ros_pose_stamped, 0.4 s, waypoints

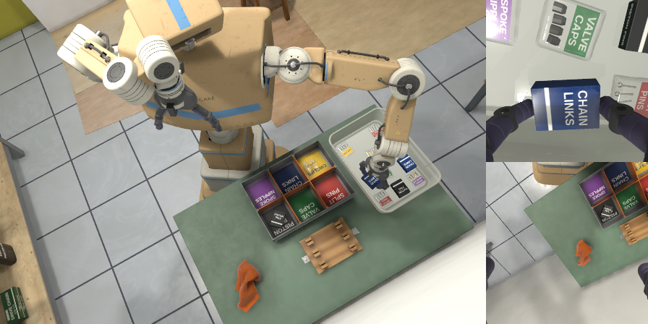R 254 45 618, 9 0 -100, 0 100 0, 126, tips 0 -74 146, 0 74 147. L 160 565 44, 0 0 -100, 73 69 0, 53, tips 0 35 146, 0 -35 146. Base. Camera 658 330 1440, -36 -16 -92, -10 99 -13
right_pose: {position: {x: 0.2544, y: 0.0449, z: 0.6179}, orientation: {x: 0.000, y: 0.999, z: -0.001, w: 0.047}}
right_gripper: {position: 0.1261}
right_thumb: {thumb_x: 0.0000, thumb_y: -0.0744, thumb_z: 0.1461}
right_index: {index_x: 0.0000, index_y: 0.0736, index_z: 0.1467}
left_pose: {position: {x: 0.1600, y: 0.5652, z: 0.0438}, orientation: {x: 0.395, y: 0.919, z: 0.002, w: 0.001}}
left_gripper: {position: 0.0528}
left_thumb: {thumb_x: 0.0000, thumb_y: 0.0347, thumb_z: 0.1458}
left_index: {index_x: 0.0000, index_y: -0.0347, index_z: 0.1464}
base: {forward: 0.0000, left: 0.0000, turn_left: 0.000}

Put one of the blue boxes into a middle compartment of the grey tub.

right_pose: {position: {x: 0.2538, y: 0.0446, z: 0.6178}, orientation: {x: 0.000, y: 0.999, z: 0.000, w: 0.044}}
left_pose: {position: {x: 0.1607, y: 0.5155, z: 0.1248}, orientation: {x: 0.460, y: 0.888, z: -0.013, w: -0.014}}
left_gripper: {position: 0.0378}
left_thumb: {thumb_x: 0.0000, thumb_y: 0.0207, thumb_z: 0.1428}
left_index: {index_x: 0.0000, index_y: -0.0158, index_z: 0.1424}
base: {forward: 0.0000, left: 0.0007, turn_left: -0.001}
